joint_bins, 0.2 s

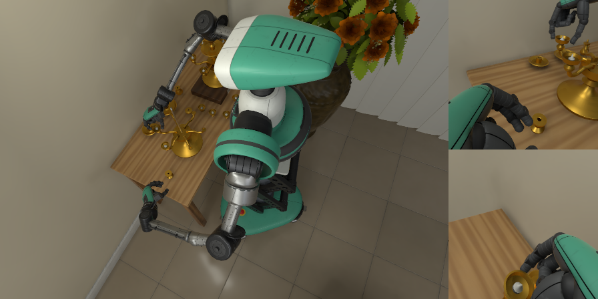R joints 91 29 -122 91 49 -31 79, 528 -36 897, -6 16 -99, 96 28 -1, 28, tips 15 17 124, 15 75 125, 6 44 65, -10 41 58, -21 41 53. L joints 3 47 -14 85 104 -59 -30, 404 241 859, -27 -60 -75, -89 46 -5, 24, tips 14 -27 124, 24 -66 125, 7 -66 125, -10 -40 66, -22 -40 60. Torso joints 358. Base. Camera -61 537 2022, 18 -41 -89, -97 -23 -9

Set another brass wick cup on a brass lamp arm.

134 131 127 133 134 127 125 103 128 122 128 128 136 128 128 127 132 128 128 131 128 126 130 128 128 128 128 128 128 128 64 128 128 128 128 128 128 128 128 128 128 128 128 128 128 128 128 128 128 128
